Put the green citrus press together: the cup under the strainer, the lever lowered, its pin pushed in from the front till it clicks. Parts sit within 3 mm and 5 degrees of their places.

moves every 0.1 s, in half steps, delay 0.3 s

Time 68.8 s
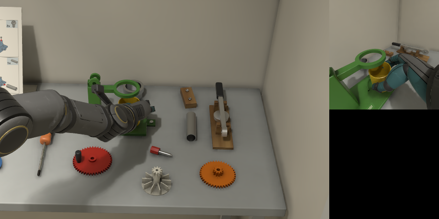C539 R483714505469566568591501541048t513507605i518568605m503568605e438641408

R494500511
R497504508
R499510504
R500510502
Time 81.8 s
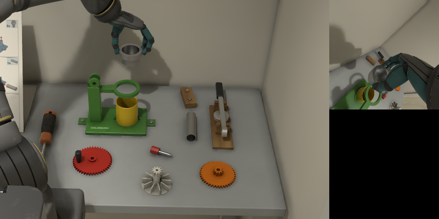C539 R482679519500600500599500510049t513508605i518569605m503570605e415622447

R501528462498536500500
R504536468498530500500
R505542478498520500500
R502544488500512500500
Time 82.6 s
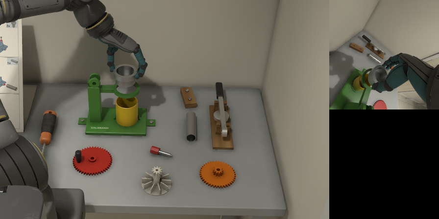C539 R481688508500600500597500475049t513508605i518569605m503570605e410627449

R502500500
hold
hold
hold
hold
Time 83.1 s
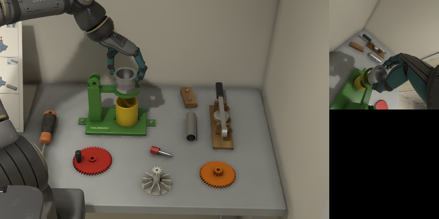C539 R481689508500600500597500475049t513508605i518569605m503570605e410628449

hold
R504500501
R506500501t500517498m501494499
hold
R504502501
R502508500
R502512500
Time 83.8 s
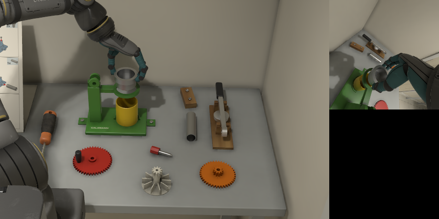C539 R482689508500600500597500475050t513507605i518569605m503570605e410628449

R500514500502500498500
R500512500
R500512500
R502512500
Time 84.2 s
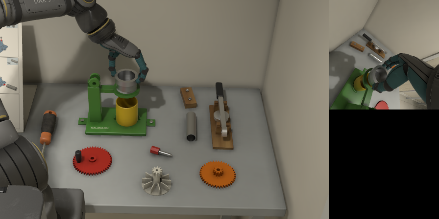C539 R482691508500600500597500475050t513507605i518569605m503570605e410628450

R502514500
R502514500
R500514500
R500512500
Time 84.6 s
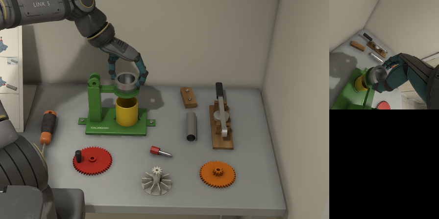C539 R482693508501600501597499475050t513507605i518569605m503570605e410629450

R502510500
R502508500
hold
hold
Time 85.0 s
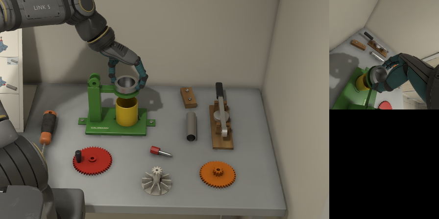C539 R482696509501600501597499475050t513507605i518569605m503570605e410630451

Rt501515499i499490499m501495500
Rt500507500i500495500m500498500
Rt500499500i500501500m499500500
Rt500499500m500501500
Rt500499500i500502500m500502500
Rt500498500i500502500m500503500
Rt500496500i500504500m500504500
Rt500494500i500507500m500507500
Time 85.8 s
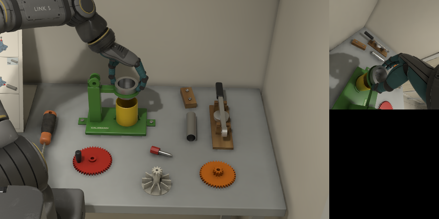C539 R482696509501600501597499475054t512505605i518571605m503572605e410630451

Rt500496500
hold
hold
R502486500
R504468501
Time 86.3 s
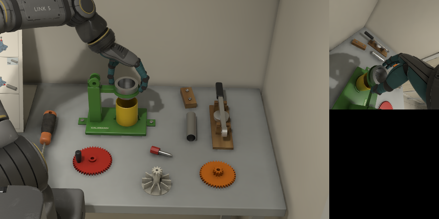C539 R482696509501600501597499475066t512500605i518578605m503579605e409630451

R516460500
R534464500500498502500
R562480502
R588496505499496504500
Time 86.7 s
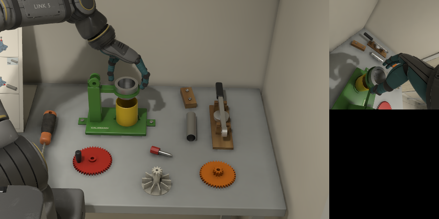C539 R482692509501600501597499475066t512500605i518578605m503579605e410629450

R606510506499494504500
R616518505501492504500
R625522504501490504500
R630526505501488506500
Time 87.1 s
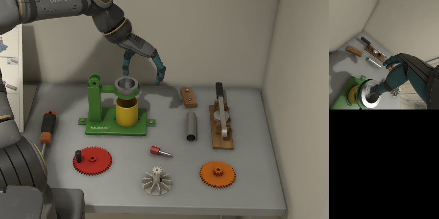C539 R496690509499600501597501477066t512500605i518578605m503579605e419628454

R634528505502480512500
R632528507504472517500
R620530506504470519500
R602532503504472517500
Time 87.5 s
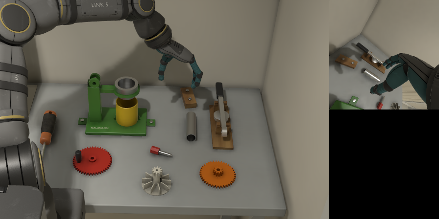C539 R518695511494600501599506485066t512500605i518578605m503579605e436631460

R572536503503480510500
R542540501
R518532502502496502500
R506518501
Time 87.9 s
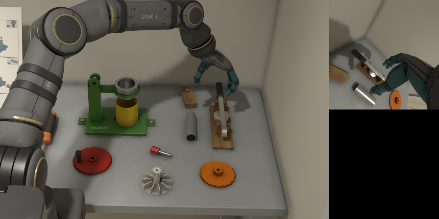C539 R536700511484599500599516501066t512500605i518578605m503579605e457636461

hold
hold
hold
hold
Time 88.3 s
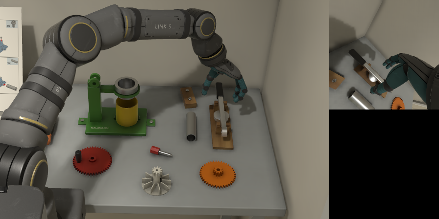C539 R539705512483599500598517503066t512500605i518578605m503579605e460638461

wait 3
R506516501500498500500t500503500i500496500m500496500
R512532502t500509500i500491500m500491500
R512546502t500512500i500488500m500488500
R510548501t500511500i500488500m500488500
R504542501t500510500i500489500m500488500
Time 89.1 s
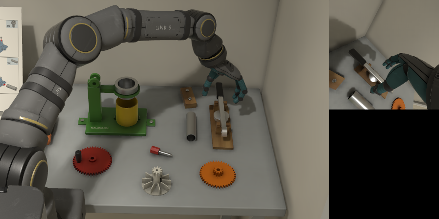C539 R539707512483599500598517504060t512503605i518575605m503575605e461640461

R502534500t500509500i500495500m500495500e499522508
R500518500t500503500i500496500m500496500
Rt500503500m500498500
Ri500497499
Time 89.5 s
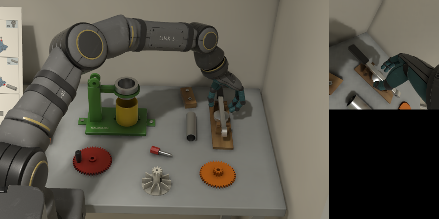C539 R541715512483599500598517504034t512515605i518561605m503562605e462644463

R500500500t501508499i500494499m500496499
Rt500502500i499500500m500499500
Rt500502500i500499501m500497500
Rt500504500i500497500m500495500
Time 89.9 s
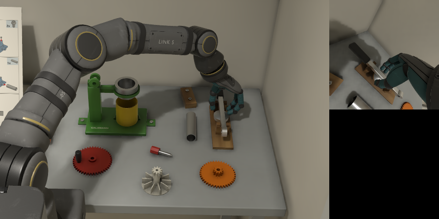C539 R540716512483599500598517504027t513519605i518558605m503559605e462645463

Ri500495500
Rt500505500i500494500m500495500
Rt500504500i500496500m500495500
Rt500504500i500495500m500495500
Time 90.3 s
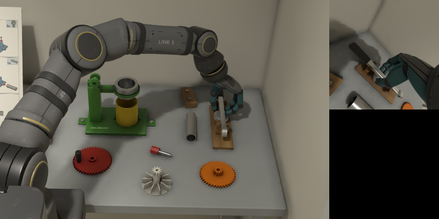C539 R540716512483599500598517504019t513523604i518555605m503554605e462645463

Rt500504500i500494500m500495500
Rt500504500m500497500
Rt500504499i500498499m500499499
Rt501510496i500495497m500498498
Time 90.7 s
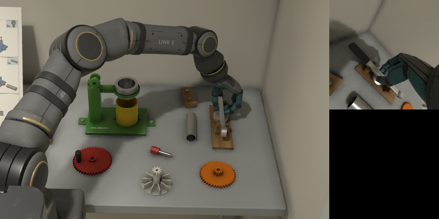C539 R541716512483599500598517504010t513527605i518550606m503550606e462645463

Rt501515494i499492496m500496497
hold
Ri499490496m501495498
hold
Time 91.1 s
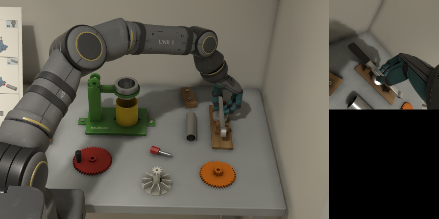C539 R540716512483599500598517504008t513529604i518549605m503549605e462645463

R500496500
R498478500t501513496i500491497
R496456499500502500500
R484442496500510500500
R471440494500520500500
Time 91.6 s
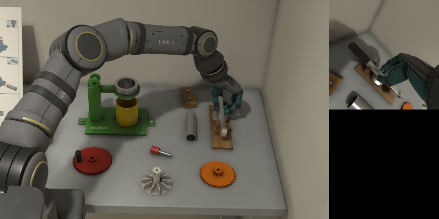C539 R540716512483599500598517504008t513529604i517549605m504549605e461644463

R455444492500530500500
R445448491498538500500
R437454488498544500500
R437458490500546500500
